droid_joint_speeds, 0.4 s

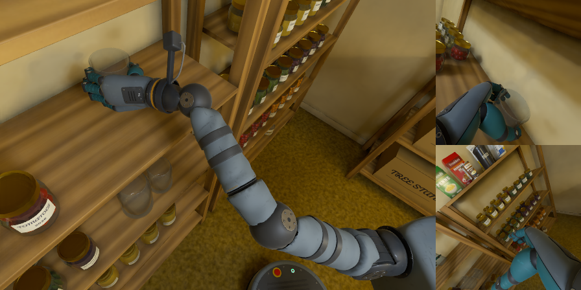R joints 129 49 -49 100 111 -91 115, 314 -70 1402, 7 91 -40, 96 -18 -23, 96, tips 15 -12 123, 21 106 124, 4 106 125, -13 107 122, -28 104 102. L joints -10 117 17 52 66 -47 120, 446 718 1308, 88 33 -35, 35 -94 0, 68, tips 15 -6 125, 21 -88 126, 4 -90 125, -12 -88 121, -28 -87 109. Torso joints 706. Camera -26 600 1708, 56 -18 -81, -11 -98 14

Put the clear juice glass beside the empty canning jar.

[0.00, -0.01, 0.00, -0.01, 0.00, 0.00, 0.00, 0.00, 0.000, 0.000, 0.000, 0.000, 0.000, 0.000, 0.000, 0.000, 0.000, 0.000, 0.000, 0.000, 0.000, 0.000, 0.000, 0.80, -0.05, -0.22, 0.99, -0.16, -0.52, 0.17, 0.45, 0.000, 0.000, 0.000, 0.000, 0.000, 0.000, 0.000, 0.000, 0.000, 0.000, 0.000, 0.000, 0.000, 0.000, 0.000, -0.001]
